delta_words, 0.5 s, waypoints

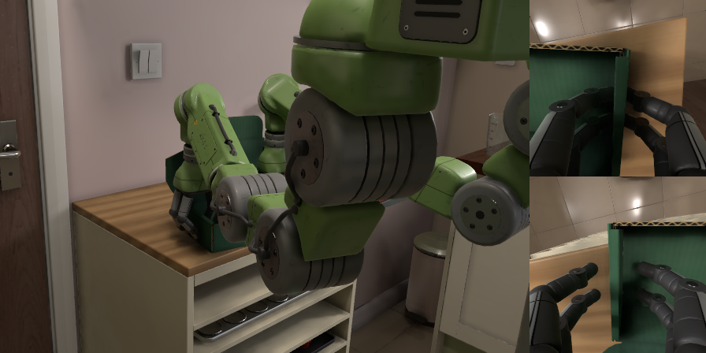R 53 419 1135, 6 100 4, -83 7 -56, 45, tips 19 -30 146, 18 31 146, -18 31 146, -18 -30 147. L -114 433 1026, 0 100 1, -83 1 -56, 4, tips 18 11 144, 18 -9 144, -18 -10 144, -18 10 144. Base. Camera 1327, 1 29 96, 100 -5 0

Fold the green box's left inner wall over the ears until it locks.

R right 3 down 1 away 2 tipaway 0 open 1t500500500i500501500m500501500r500499499 L right 3 away 3 tipaway 0 close 4t500486493i500520489m500521489r500479489 B514403563
